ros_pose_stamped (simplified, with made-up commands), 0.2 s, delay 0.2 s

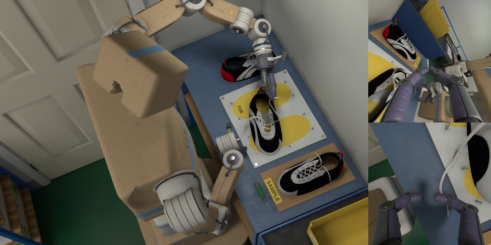R 264 14 8, 13 25 -96, 89 -45 1, 17, tips 0 -18 129, 0 16 130. L 441 46 257, -22 -90 -37, -56 -19 81, 0, tips 0 4 146, 0 -6 148. Base. Camera 51 -580 1660, 5 43 -90, 92 -37 -12
right_pose: {position: {x: 0.2639, y: 0.0137, z: 0.0080}, orientation: {x: -0.843, y: -0.519, z: -0.124, w: 0.071}}
right_gripper: {position: 0.0169}
right_thumb: {thumb_x: 0.0000, thumb_y: -0.0178, thumb_z: 0.1295}
right_index: {index_x: 0.0000, index_y: 0.0157, index_z: 0.1302}
left_pose: {position: {x: 0.4405, y: 0.0463, z: 0.2566}, orientation: {x: 0.768, y: -0.305, z: 0.080, w: 0.557}}
left_gripper: {position: 0.0000}
left_thumb: {thumb_x: 0.0000, thumb_y: 0.0044, thumb_z: 0.1457}
left_index: {index_x: 0.0000, index_y: -0.0060, index_z: 0.1480}
base: {forward: 0.0000, left: 0.0000, turn_left: 0.000}

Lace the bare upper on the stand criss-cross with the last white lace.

right_pose: {position: {x: 0.2787, y: 0.0091, z: 0.0088}, orientation: {x: -0.749, y: -0.657, z: -0.070, w: 0.059}}
right_gripper: {position: 0.0172}
right_thumb: {thumb_x: 0.0000, thumb_y: -0.0171, thumb_z: 0.1299}
right_index: {index_x: 0.0000, index_y: 0.0167, index_z: 0.1302}
left_pose: {position: {x: 0.4413, y: 0.0468, z: 0.2561}, orientation: {x: 0.768, y: -0.304, z: 0.079, w: 0.558}}
left_thumb: {thumb_x: 0.0000, thumb_y: -0.0144, thumb_z: 0.1352}
left_index: {index_x: 0.0000, index_y: 0.0261, index_z: 0.1284}
base: {forward: 0.0001, left: -0.0001, turn_left: 0.000}
